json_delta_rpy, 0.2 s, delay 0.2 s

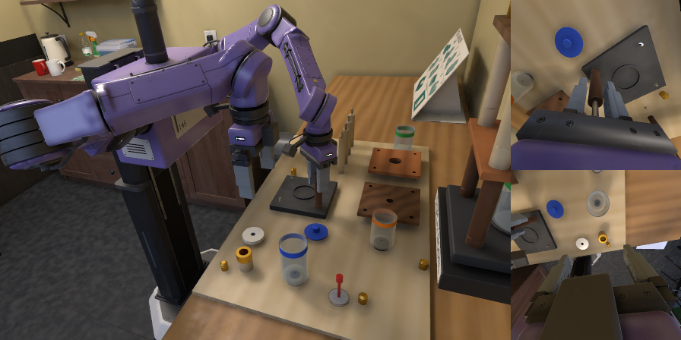R 447 -268 263, 0 0 -100, 0 -100 0, 94. L 510 -52 114, 0 0 -100, -72 69 0, 32. Base. Camera 696 -769 627, -38 76 -53, 92 39 -10

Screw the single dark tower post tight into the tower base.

{"left": {"position": {"x": 0.4, "y": 0.0, "z": -0.2}, "rotation": {"roll": 0.1, "pitch": 0.0, "yaw": 2.9}}}
